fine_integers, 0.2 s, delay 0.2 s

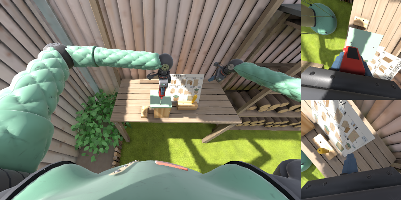R 803 -517 1064, 36 24 -90, 86 -45 22, 0. L 608 -84 1142, 0 -3 -100, 100 -1 0, 42. Base. Head 0 52. Camera 139 -6 1643, 61 0 -79, 0 -100 0
80315,-51701,106374,-25730,-16373,-7024,0,60753,-8418,114248,22135,22020,-307,4199,0,0,0,4,9055

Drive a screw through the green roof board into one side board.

80282,-51686,106416,-25730,-16374,-7018,0,60678,-8381,113067,22181,21969,-231,3274,10,-18,-1,1,9047
